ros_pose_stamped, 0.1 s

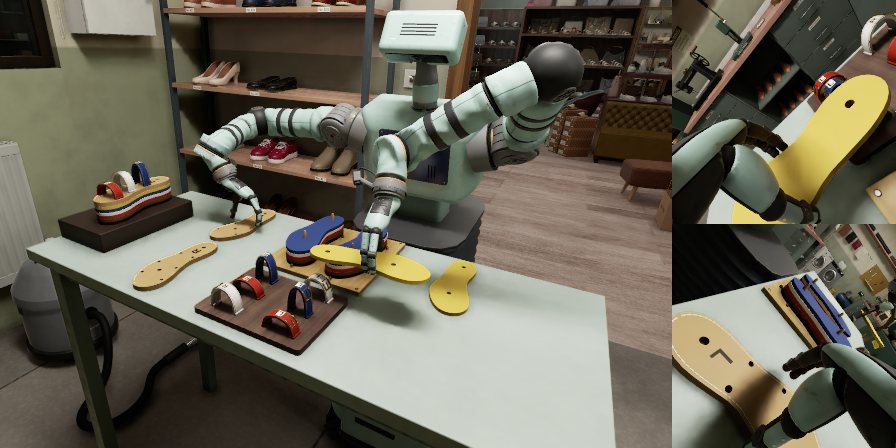R 346 -382 29, 4 1 -100, -2 100 1, 80, tips 13 -7 104, 17 86 105, 3 86 105. L 504 69 108, 0 5 -100, -99 -17 -1, 65, tips 13 -1 105, 18 -77 105, 3 -81 105. Base. Camera 1148 336 473, -81 -44 -40, -49 87 3
right_pose: {position: {x: 0.3456, y: -0.3823, z: 0.0291}, orientation: {x: -0.007, y: 1.000, z: 0.005, w: 0.021}}
right_gripper: {position: 0.0802}
right_thumb: {thumb_x: 0.0131, thumb_y: -0.0069, thumb_z: 0.1044}
right_index: {index_x: 0.0175, index_y: 0.0860, index_z: 0.1053}
right_middle: {middle_x: 0.0033, middle_y: 0.0858, middle_z: 0.1054}
left_pose: {position: {x: 0.5041, y: 0.0689, z: 0.1081}, orientation: {x: -0.764, y: 0.644, z: 0.016, w: 0.020}}
left_gripper: {position: 0.0654}
left_thumb: {thumb_x: 0.0126, thumb_y: -0.0014, thumb_z: 0.1046}
left_index: {index_x: 0.0180, index_y: -0.0773, index_z: 0.1051}
left_middle: {middle_x: 0.0031, middle_y: -0.0813, middle_z: 0.1053}
base: {forward: 0.0000, left: 0.0000, turn_left: 0.000}

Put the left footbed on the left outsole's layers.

right_pose: {position: {x: 0.3457, y: -0.3825, z: 0.0290}, orientation: {x: -0.007, y: 1.000, z: 0.004, w: 0.021}}
right_thumb: {thumb_x: 0.0131, thumb_y: -0.0070, thumb_z: 0.1046}
right_index: {index_x: 0.0174, index_y: 0.0859, index_z: 0.1053}
right_middle: {middle_x: 0.0033, middle_y: 0.0859, middle_z: 0.1053}
left_pose: {position: {x: 0.4999, y: 0.0641, z: 0.1088}, orientation: {x: -0.710, y: 0.704, z: 0.012, w: 0.017}}
left_gripper: {position: 0.0505}
left_thumb: {thumb_x: 0.0134, thumb_y: -0.0151, thumb_z: 0.1050}
left_index: {index_x: 0.0177, index_y: -0.0701, index_z: 0.1060}
left_middle: {middle_x: 0.0031, middle_y: -0.0769, middle_z: 0.1057}
base: {forward: 0.0000, left: 0.0002, turn_left: 0.000}
